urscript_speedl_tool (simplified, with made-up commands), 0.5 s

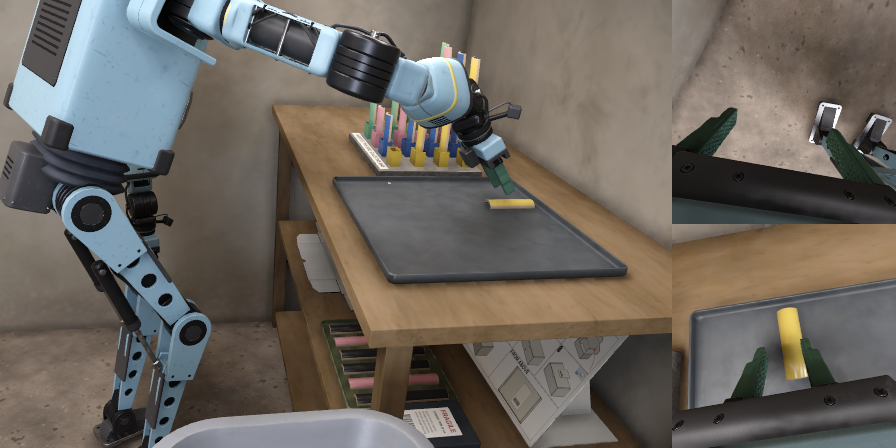R 375 417 1248, 57 82 10, 25 -6 -97, 41. L -500 908 1693, 0 100 0, 61 0 -79, 110. Base. Camera 1287, 3 39 92, 100 -7 0

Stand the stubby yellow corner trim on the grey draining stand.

right: speedl(in_tool([0.005, 0.006, 0.011, 0.02, 0.00, 0.11]), a=5)
right: rq_move(161)
left: speedl(in_tool([0.000, 0.000, 0.000, 0.00, 0.00, 0.00]), a=5)
left: rq_move(0)
set_base([0.000, 0.000, 0.000])
